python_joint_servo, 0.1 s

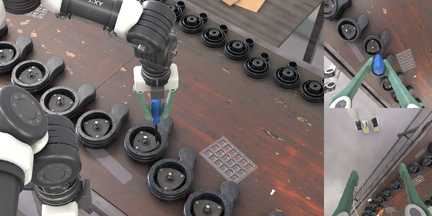R joints 156 -9 -92 87 -83 39 -172, 425 86 405, 0 0 -100, 0 100 0, 124. L joints -39 135 51 79 -73 15 28, 623 515 196, 4 9 -99, 100 -3 4, 23. Torso joints 465. Camera 503 -343 1241, 10 64 -77, 99 -12 3
right.servo_j([2.727, -0.159, -1.610, 1.517, -1.443, 0.685, -3.002])
right.gripper.move(0.124)
left.servo_j([-0.678, 2.348, 0.887, 1.372, -1.280, 0.260, 0.497])
left.gripper.move(0.023)
torso.move(0.465)

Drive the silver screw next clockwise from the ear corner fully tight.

left.servo_j([-0.705, 2.342, 0.936, 1.354, -1.310, 0.239, 0.918])
left.gripper.move(0.000)
